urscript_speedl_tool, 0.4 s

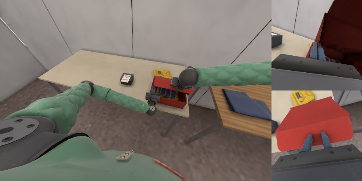R 284 459 437, 16 83 53, 96 0 -29, 32. L 153 567 530, 20 -16 97, 97 -11 -22, 2. Base. Head 17 49. Camera 717, 0 76 65, 100 0 0

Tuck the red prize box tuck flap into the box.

speedl(in_tool([-0.016, 0.000, 0.039, -0.01, 0.26, 0.00]), a=5) # right
rq_move(181) # right
speedl(in_tool([0.000, -0.001, 0.002, 0.00, -0.01, 0.01]), a=5) # left
rq_move(255) # left
set_base([0.000, 0.000, 0.000])
set_head([0.00, 0.00])
